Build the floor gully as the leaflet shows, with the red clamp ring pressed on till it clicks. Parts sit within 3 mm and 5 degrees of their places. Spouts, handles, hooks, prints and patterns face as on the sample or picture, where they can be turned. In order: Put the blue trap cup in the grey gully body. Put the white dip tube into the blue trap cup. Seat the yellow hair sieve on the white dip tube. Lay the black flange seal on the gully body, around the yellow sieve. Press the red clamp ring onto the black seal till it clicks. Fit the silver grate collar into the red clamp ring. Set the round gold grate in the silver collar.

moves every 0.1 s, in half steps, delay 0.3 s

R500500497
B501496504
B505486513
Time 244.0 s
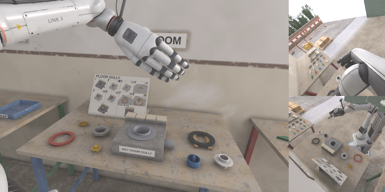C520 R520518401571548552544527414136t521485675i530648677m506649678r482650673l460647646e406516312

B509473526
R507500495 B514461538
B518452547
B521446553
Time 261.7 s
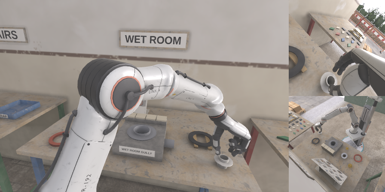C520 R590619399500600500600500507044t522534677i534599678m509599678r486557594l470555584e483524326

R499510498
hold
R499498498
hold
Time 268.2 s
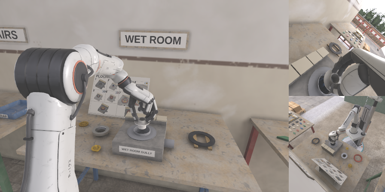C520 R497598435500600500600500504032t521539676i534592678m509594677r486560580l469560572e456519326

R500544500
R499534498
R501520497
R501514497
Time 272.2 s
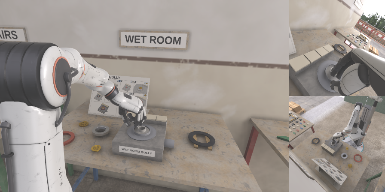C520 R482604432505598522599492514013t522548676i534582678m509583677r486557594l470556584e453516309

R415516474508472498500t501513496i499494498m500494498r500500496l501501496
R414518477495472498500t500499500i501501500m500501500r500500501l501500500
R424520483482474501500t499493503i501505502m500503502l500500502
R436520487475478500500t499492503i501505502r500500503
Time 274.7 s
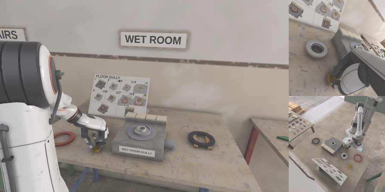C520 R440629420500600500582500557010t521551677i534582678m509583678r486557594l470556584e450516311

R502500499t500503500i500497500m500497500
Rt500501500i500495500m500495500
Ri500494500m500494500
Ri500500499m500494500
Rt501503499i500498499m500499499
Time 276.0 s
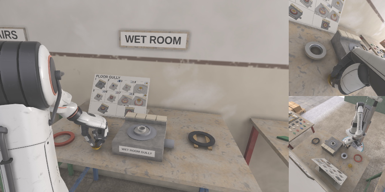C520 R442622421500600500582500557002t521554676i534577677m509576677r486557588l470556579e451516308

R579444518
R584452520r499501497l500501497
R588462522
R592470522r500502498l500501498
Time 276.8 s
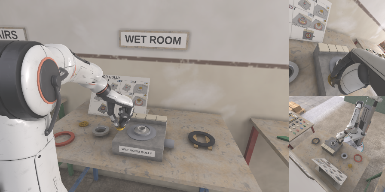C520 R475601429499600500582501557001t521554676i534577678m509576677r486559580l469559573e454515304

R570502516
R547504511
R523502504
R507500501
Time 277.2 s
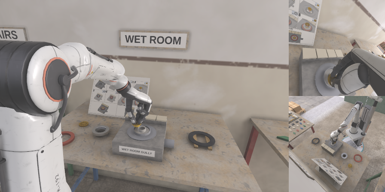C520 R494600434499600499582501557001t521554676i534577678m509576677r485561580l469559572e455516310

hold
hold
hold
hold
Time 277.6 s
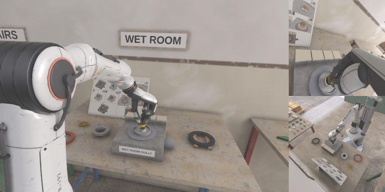C520 R497600435500600500582500557001t521554676i534577678m509576677r485561580l469559572e456516311

R499510498
R499520498
R499524498
R499520498
R502516499
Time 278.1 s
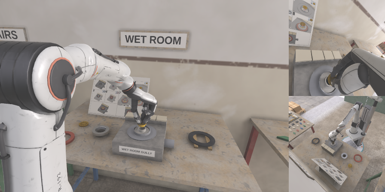C520 R496602435500600500582500557001t521554676i534577678m509576677r485561580l469559572e456516311

R501516497
hold
hold
Rt500505499i499496499m500498500
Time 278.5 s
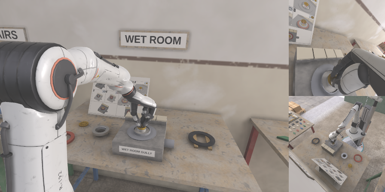C520 R496606435500600500582500557001t521554676i534577678m509576677r485561580l469559572e456516313

R501498497t500502500i500499500m500499500
R500496496t500499500i500501500m500501500
R499496494i500501500
R500498496t500498499i500502499m500502499
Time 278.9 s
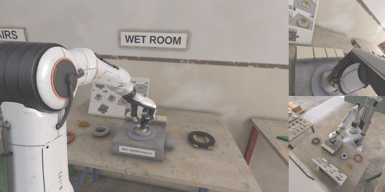C520 R496606435500600500582500557001t521554676i534577679m509576678r485561580l469559572e456516312

Rt500497500i500502500m500503500
Rt500498500i499502500m500503500
R501498497t501500500
Rt500501500
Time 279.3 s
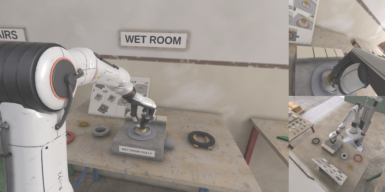C520 R496606435500600500582500557005t521552676i534580678m509578677r485561580l469559572e456516312

Ri500501499r501500500l499500500
R501500497
R501508497m500501499
R501516497i500499500m500500499
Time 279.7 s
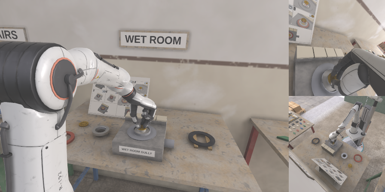C520 R496606435500600500582500557008t521551676i533582679m509581677r485561580l469559572e456516312

R500524496
R499534494m500499501r499500500l501500500
R499540494i501501502
R497540495
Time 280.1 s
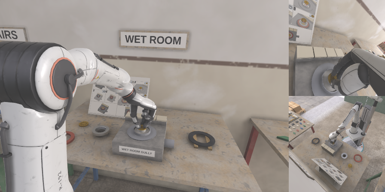C520 R496607435501600501582499557009t521550676i533580677m509581676r486561580l468559572e456516312

R497540495t501501500
R497540495i500501500
R497540495
R497538495t501500500
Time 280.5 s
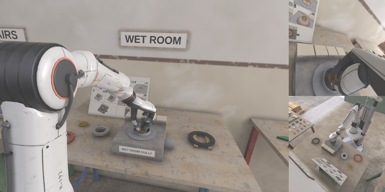C520 R496612435501600501582499557008t521552676i534581679m509581677r486561580l468559572e456516313

R498536492
Rm500501500
R499524494
R499516494t502503499i501503501
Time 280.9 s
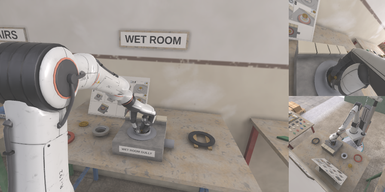C520 R496615435501600502582498557008t521550677i533580678m509579677r486561580l468559572e456516314

R500508496
R499502498t501503499i501503501
R499500498
Ri500502501
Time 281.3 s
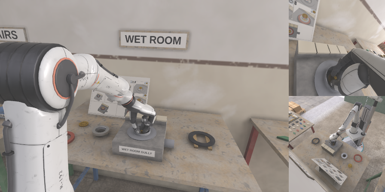C520 R496614435501600502582498557009t522550676i534581678m509580677r486561580l468559572e456516314

Rt499499501
hold
Rt499499500
Rt500498500i500503500m500501500
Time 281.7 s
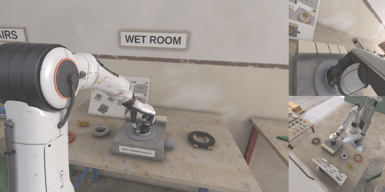C520 R496614435500600500582499557007t522552676i534582679m509581677r486561580l468559572e456516314

R503500496t500497500i500506500m500504500r501499502l501497504
R503496498i500506500m500505501r501497509l501496505
R502490499m500504501r500499507l501498507
R502484499t500499500i500500499m500504501r500499504
R502468499i500498499r499500503l501500503
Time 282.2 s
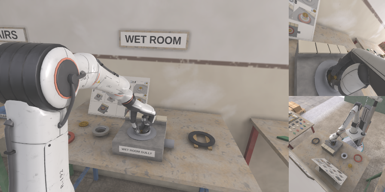C520 R496614434500600500582500557013t521549676i534586678m509582677r486560582l469557575e456516314

R502456499i500498500m499500500l501500502
R501450497m500499500r500500503l501500502
R501456497i500499500r500500503l501500503
R501472497r500500503
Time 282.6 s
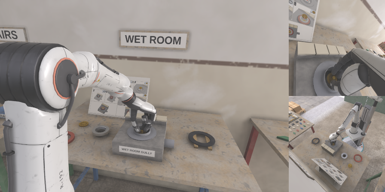C520 R496608435500600500582500557016t521548676i534586678m509586678r486558589l469556581e456516312

Rr500499502l500500502
hold
Rr500499501
Ri500501500
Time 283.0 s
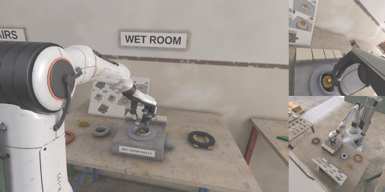C520 R496602434500600500582500557016t521548676i534585678m509585678r486558593l470555584e456516311

Rt500488503i501516502m500507501r500500502
Rt497456503i502551497m500534501r499504521l501499506
Rt497428492i502579482m499569490r496536555l499510542
Rt500421473i496574470m497578476r491591557l492559563
Rt502446471i494541476m497558472r495620520l483613529
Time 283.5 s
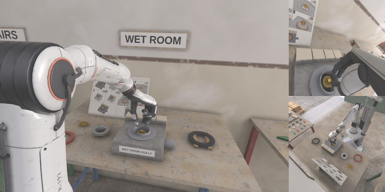C520 R496602434500600500582500557052t520530680i535608679m509599679r486557601l470555586e456516311

Rt501474481i495518485r501586490l487604487
Rt503492492m499512491r504536485l495553472
R499498498t501498497r503509494l502515486
R503496498t501502500i500498502m500498503r501499502l503500500
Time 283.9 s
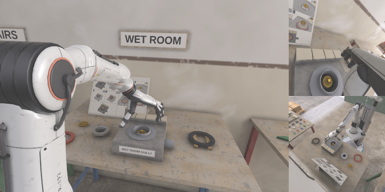C520 R496602434500600500582500557136t520450652i530681650m506681652r480677649l455661635e456516311

R521492500503502501500t500509505i500492509m500490510r500492509l504493508
R543488504506504499500t500511511i500489512m500488512r500489512l503491510
R565488505515508494500t500513511i500489511m500488511r500488511l502491509
R581492506522512490500t500512509i500488511m500488511r500488511l501489510
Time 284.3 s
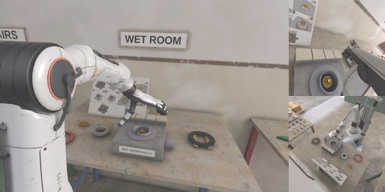C520 R498602435500600501583500556136t522452652i530681651m506680654r482681648l458672625e456516311

R587496504528512489500t500510506i500488510m500488510r500488510l500488510
R584500506529514486500i500487510m500487509r500488509l500495504
R585504505529516486500i500494504m500494504r500494504l500495503
R589508508525518488500t500501501i500493504m500495503r500494503
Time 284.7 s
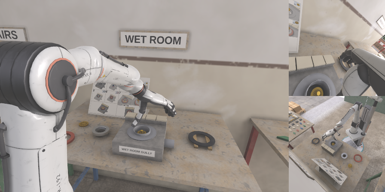C520 R514600437506599514586488549136t522468665i530665666m506664669r482665663l460657639e457516310

R595510511517520493500t500501501r500497502
R599514514507520496500t500504503m500498501
R603516516503522498500t500505503
R600518515500522500500t500508502i500494502m500497500
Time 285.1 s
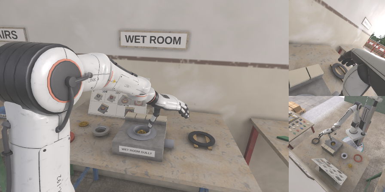C520 R537602440516594529591475533136t522472668i530655673m506655675r483656669l461648645e460517314

R598522516492520507500t500503502i501500500m499500500
R597524517483520511500t500507502i500497501m500498500
R589528517478518514500t500515504i500494502m500496501
R582534516477514517500t500499500i500502499m500501500l499504498
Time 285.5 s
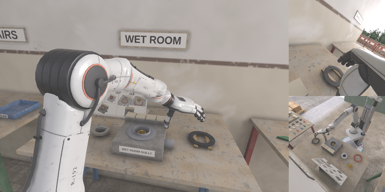C520 R556606443516596524595478521136t521479671i530652675m506654675r483656670l461648645e469521328

R575542516479512516500
R572548515481512515500t500491498l499504497
R553546509487508510500
R534538504495506503500l500501499
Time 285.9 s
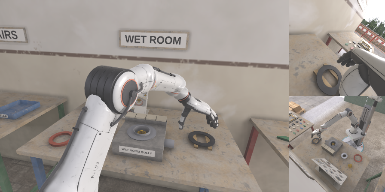C520 R573614446504600507599495513136t521481673i530653674m505654675r483656670l460651643e483534346

R516518500
R504504500
hold
hold
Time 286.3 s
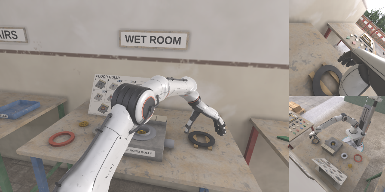C520 R582623447499600500600501508136t521478672i530654673m505655675r483656670l460653642e491544355

hold
hold
hold
hold
hold
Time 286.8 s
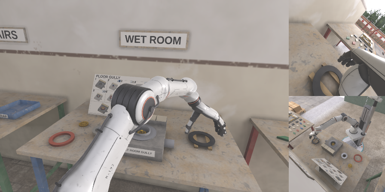C520 R582623448500600500600500508136t521478672i530654673m505655675r483656670l460653642e491544354

R496512497
R495526498
R496532497
R499526498
R499524498
R499520498
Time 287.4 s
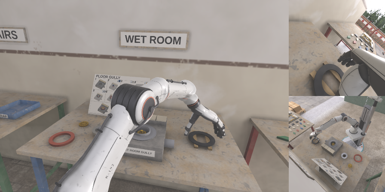C520 R581628448500600500600500508136t521478672i530654673m505655675r483656670l460653642e491545355

R499512498
hold
hold
hold
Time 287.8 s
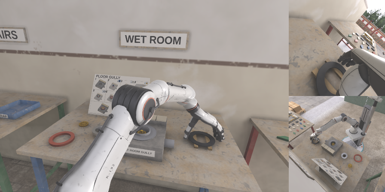C520 R581632448500600500600500508136t521478672i530654673m505655675r483656670l460653642e491545355

Rt500505503i500497502m500495503r500494503l500495504
hold
Rt500507503i500496503m500495502r500494502l500495503
Rt500507502i500495502m500494500r500495501l500496502
Ri500495502m500495500r500495500
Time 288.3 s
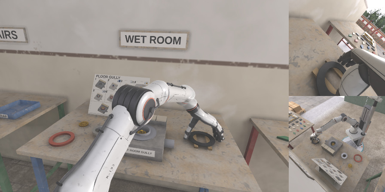C520 R581632448500600500600500508136t521482674i530652675m505650678r483651672l460648645e491545355

Rt500499499i500496501m500494500r500495500l500500501
Rt500497499i500502499m500498500
Rt500502501i500502500m500499501l500497502
Rt500509503i500499501
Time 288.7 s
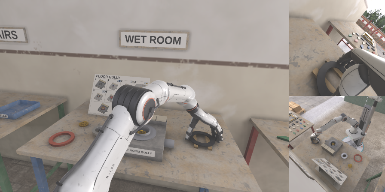C520 R581632448500600500600500508136t521486675i530647677m505646677r483645673l460646646e491545355

Rt500513504i500493503m500493501r499496500l500495502
R498490497t500510503r499495500
R498474497m500492500
R484452495r500499500
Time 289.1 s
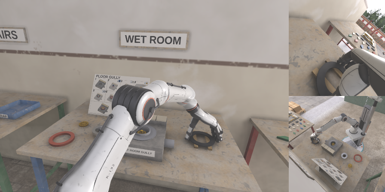C520 R581632448500600500600500508136t521488676i530647677m505645678r482642672l460641649e491545355

R464432493
R442424491l500500501
R427430488
R414442486
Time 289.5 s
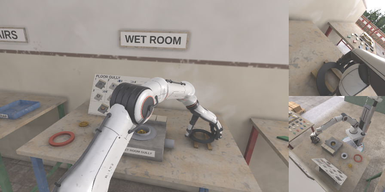C520 R577623447500600501600500508132t522490677i530644678m505642678r482639672l460639649e488541353

R408450487
R405458486
R402466484t499506501i500498500m500495500r500499500
R399472483
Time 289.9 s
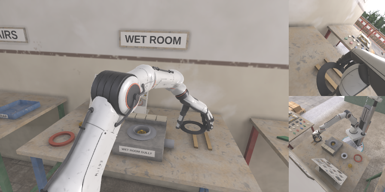C520 R558609444501600501600499508130t522491677i530644679m505641678r482639672l460639650e478532345

R400476485t499506501r500498500l500499501
R400482485i500497501m500494501
R397488484t500506501r500498500l501498501
R397494484
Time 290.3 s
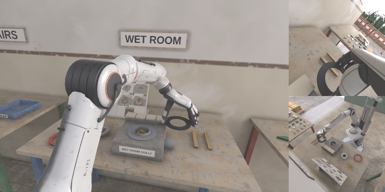C520 R536603442501600501600499508128t521492677i530642678m505640678r482637672l460638650e468525337

R397498484
R397506484
R400514485
R414522486
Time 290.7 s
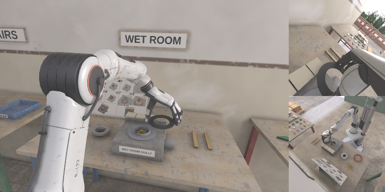C520 R517602439501600501600499508126t521493677i530641679m505639678r482636672l461637651e461521330

R441522489
R464518493
Rt499505501
hold
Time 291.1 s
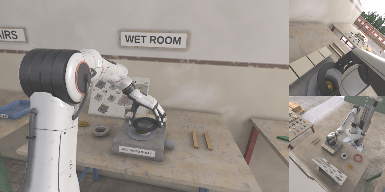C520 R498607436501600500600499508125t521493677i530641679m505638679r482636672l461637651e456519327

hold
R501500497
hold
R500510500498500501500
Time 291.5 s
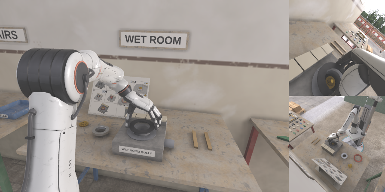C520 R497607436500600500600500508124t521494677i530641679m505638679r482636672l461637651e456520327

R500520500
R500524500
R499518498500500500500
R499508498
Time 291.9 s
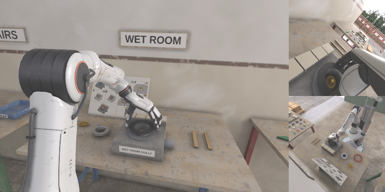C520 R497610437500600499600500508124t521494677i530640679m505638679r482636672l461637651e456520329

R501502497t500504501
hold
hold
Rt500503501m500497500
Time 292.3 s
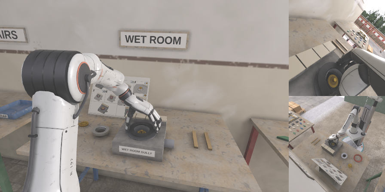C520 R497612437500600499600500508124t521494678i530640679m505638678r482636672l461637651e456520330

R501502497t500501500i500499500m500499500
Rt500499500i500501500m500501500r500501500
Rt500499500i500502500m500502500r500502500l500501499
Rt500499500i500502500m500502500r500503500l500502499
Rt500499499i500502499m500503500r500503500l500504498
Rt500495499i500506498m500508501r500507500l499509496
Rt500486494i500512494m500513497r500516497l500510495
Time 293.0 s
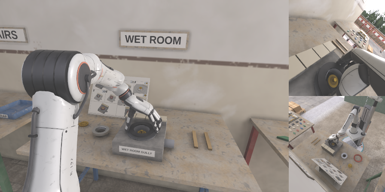C520 R497613437500600499600500508129t521491677i530642679m505640678r482638672l462636652e456520330

Rt501490496i500509496
Rl500506497
Ri500501500l499506496
hold
